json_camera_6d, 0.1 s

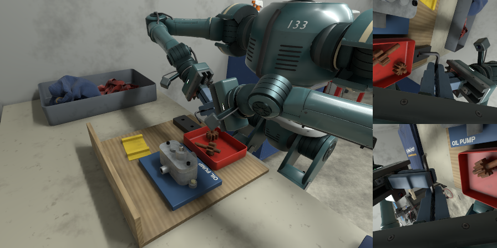R 75 -42 579, 47 81 -34, -29 51 81, 4. L 49 -37 558, -48 6 87, -27 -96 -8, 4. Base. Camera 432, 1 -86 -51
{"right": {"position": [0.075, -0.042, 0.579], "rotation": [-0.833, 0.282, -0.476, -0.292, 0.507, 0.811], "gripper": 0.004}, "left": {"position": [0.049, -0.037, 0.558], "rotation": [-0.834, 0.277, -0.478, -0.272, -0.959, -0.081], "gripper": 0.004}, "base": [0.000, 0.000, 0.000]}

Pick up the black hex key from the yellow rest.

{"right": {"position": [0.075, -0.042, 0.578], "rotation": [-0.834, 0.282, -0.474, -0.290, 0.508, 0.811], "gripper": 0.000}, "left": {"position": [0.049, -0.036, 0.558], "rotation": [-0.834, 0.276, -0.478, -0.272, -0.959, -0.081], "gripper": 0.018}, "base": [0.000, 0.000, 0.000]}
